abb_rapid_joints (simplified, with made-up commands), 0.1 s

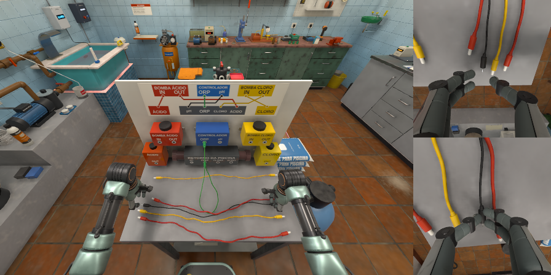R joints -2 15 102 12 -100 7, 405 -328 27, -1 -7 -100, 100 -7 0, 3, tips 0 -9 145, 12 10 146, -12 11 146. L joints -1 14 109 10 -108 0, 404 311 71, 0 7 -100, -100 7 1, 25, tips 0 22 146, 12 -20 147, -12 -20 146. Torso joints 859. Base. Head 0 46. Camera 133 0 762, 70 0 -72, 0 -100 0
T_ROB_R: MoveAbsJ [-2.1,15.3,101.8,11.8,-99.7,6.5], v10, fine, tool0;
T_ROB_R: g_MoveTo 2.6;
T_ROB_R: Set_thumb [0.0,-9.0,144.9];
T_ROB_R: Set_index [11.5,10.1,146.4];
T_ROB_R: Set_middle [-11.5,11.3,146.1];
T_ROB_L: MoveAbsJ [-1.1,13.6,109.5,10.0,-108.1,-0.4], v10, fine, tool0;
T_ROB_L: g_MoveTo 24.9;
T_ROB_L: Set_thumb [0.0,21.8,145.6];
T_ROB_L: Set_index [11.5,-20.3,146.8];
T_ROB_L: Set_middle [-11.5,-20.1,146.4];
Set_torso [859.3];
Set_base [0.0,0.0,0.0];
Set_head [0.1,45.8];

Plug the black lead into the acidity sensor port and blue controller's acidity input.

T_ROB_R: MoveAbsJ [-2.1,15.2,101.2,11.6,-99.1,6.4], v40, fine, tool0;
T_ROB_R: g_MoveTo 3.7;
T_ROB_R: Set_thumb [0.0,-11.0,145.1];
T_ROB_R: Set_index [11.5,9.0,146.2];
T_ROB_R: Set_middle [-11.5,9.5,145.9];
T_ROB_L: MoveAbsJ [-1.1,13.5,109.4,9.9,-108.1,-0.4], v10, fine, tool0;
T_ROB_L: g_MoveTo 24.7;
T_ROB_L: Set_thumb [0.0,21.9,145.5];
T_ROB_L: Set_index [11.5,-19.8,146.6];
T_ROB_L: Set_middle [-11.5,-20.2,146.3];
Set_base [0.2,0.0,0.0];
